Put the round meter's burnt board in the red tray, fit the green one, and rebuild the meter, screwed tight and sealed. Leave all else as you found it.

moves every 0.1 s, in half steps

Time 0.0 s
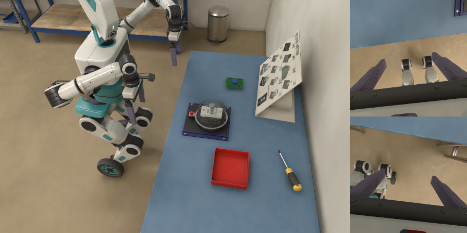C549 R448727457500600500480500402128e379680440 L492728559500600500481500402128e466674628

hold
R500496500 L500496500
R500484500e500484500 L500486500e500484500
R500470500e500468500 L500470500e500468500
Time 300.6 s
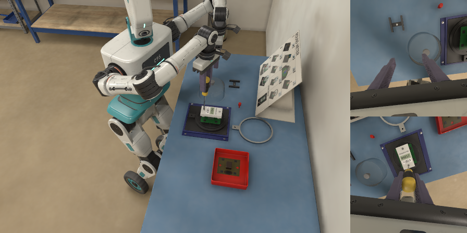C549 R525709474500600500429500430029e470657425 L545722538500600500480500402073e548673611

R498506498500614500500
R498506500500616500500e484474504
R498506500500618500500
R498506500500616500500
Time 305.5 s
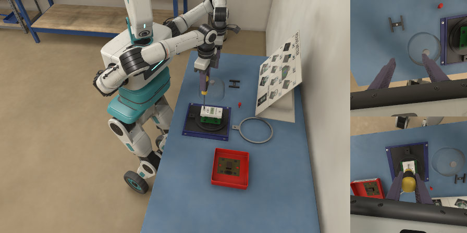C549 R524708474500600500535500594029e461640434 L545722538500600500480500402073e548673611

R500500498500390500500
R500500498500390500500
R500500498500388500500e512526484
R502500498500388500500
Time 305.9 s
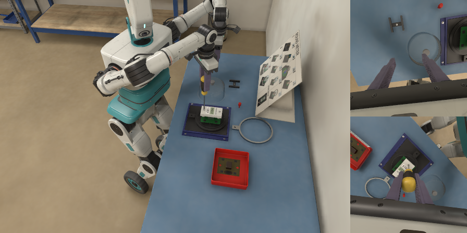C549 R524708474500600500452500588029e464647429 L545723538500600500480500402073e548673611

R502500498500390500500
R500500500500390500500
R502500500500388500500e514522492
R502500500500388500500
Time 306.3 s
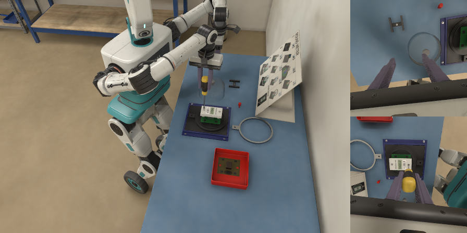C549 R525708474500600500402500522029e467653426 L545722538500600500480500402073e548673611

R502500500498388500500
R502500500498388500500
R502500502500390500500
R502500502500390500500e502504500
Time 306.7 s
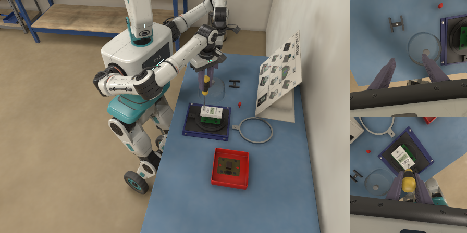C549 R525708474500600500419500441029e471659425 L545722538500600500480500402073e548673611

R500502502500396500500e498494502
R500506502500436500500
R500512500500478500500
R500510500
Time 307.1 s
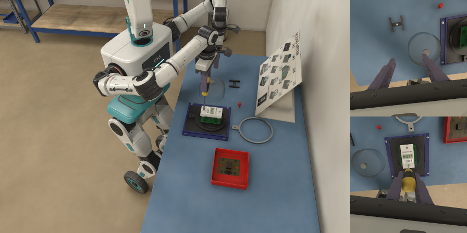C549 R525709474500600500458500409029e471659425 L545722538500600500480500402073e548673611

hold
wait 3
R500506500500500500500
hold
hold
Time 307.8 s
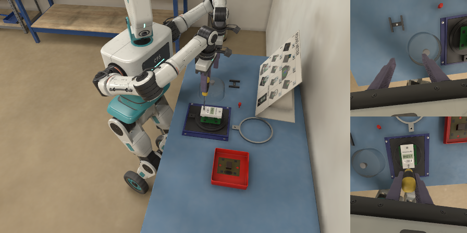C549 R525709474500600500458500409029e471659425 L545722538500600500480500402073e548673611

R500506500500542500500
R500506498500582500500
R500506498500596500500
R498506498500598500500e486478504
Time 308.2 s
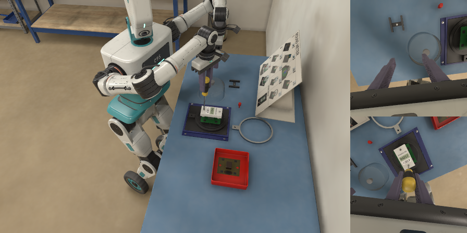C549 R525709474500600500421500439029e469657425 L545722538500600500480500402073e548673611

R498506498500598500500
R498506500500598500500
R498506500500600500500e488476508
R498506500502600500500
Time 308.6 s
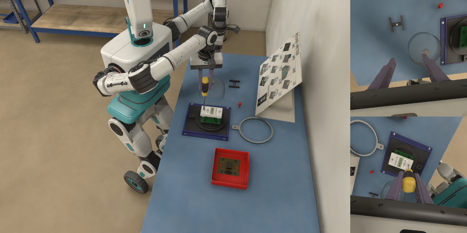C549 R525709474500600500400500508029e467651427 L545722538500600500480500402073e548673611

R500506500502598500500
R500506502500598500500e486474512
R500506502500598500500
R500506502500598500500
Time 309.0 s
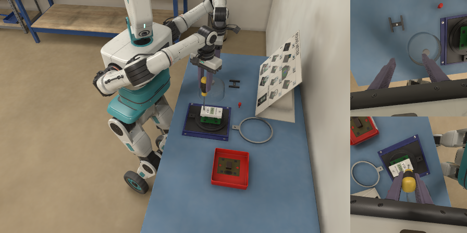C549 R524709474500600500432500573029e464646430 L545722538500600500480500402073e548673611

R500506502500600500500
R500506502500600500500e484472520
R500506502500598500500
R500506502500598500500
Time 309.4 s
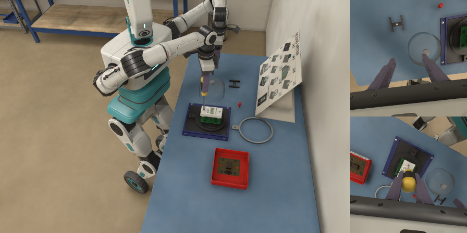C549 R524709474499600500499500600029e461640434 L545723538500600500480500402073e548673611

R500506502500598500500
R502506502500600500500e484472528
R502504502500600500500
R502506502500600500500
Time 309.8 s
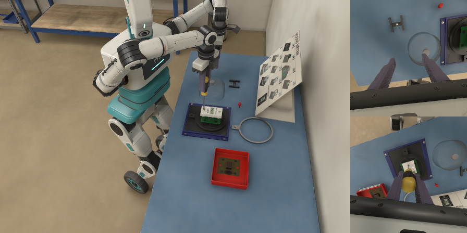C549 R524709475499600500567500574029e458635440 L545722538500600500480500402073e548673611

R502506502500598500500
R502506502500598500500
R502504502500600500500
R502504500500600500500e492486526
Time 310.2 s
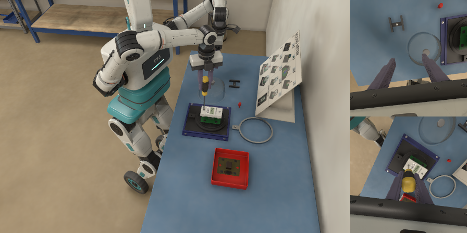C549 R525709475500600500599500510029e456630446 L545722538500600500480500402073e548673611

R502504500500600500500e498494512
R502504500500594500500e500496508
R502504500500560500500
hold
